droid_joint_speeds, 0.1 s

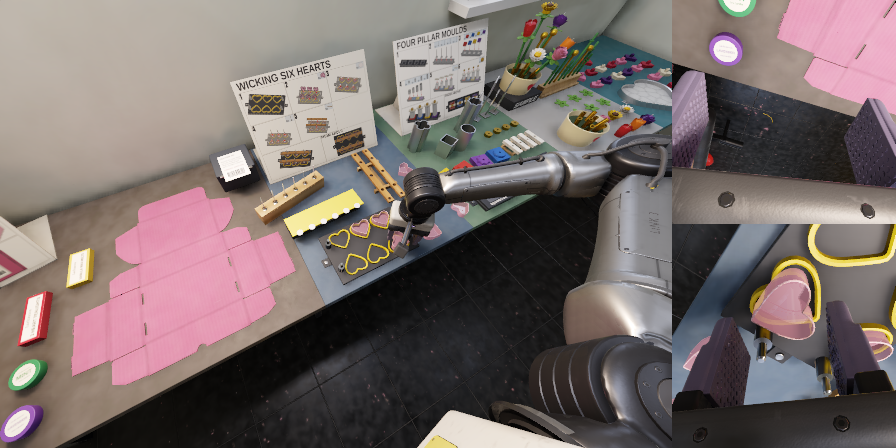R joints 87 79 -106 129 77 -75 -79, 358 -372 847, 0 0 -100, 77 64 0, 54. L joints 100 48 -92 69 95 -98 21, 620 407 1043, 0 0 -100, 0 -100 0, 94. Torso joints 265. Camera 215 -42 1400, 42 -32 -85, -61 -79 0

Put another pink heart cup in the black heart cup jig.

[-0.15, -0.02, -0.07, -0.06, -0.15, 0.16, -0.18, 0.43, 0.00, 0.00, 0.00, 0.00, 0.00, 0.00, 0.00, 0.00, -0.001]
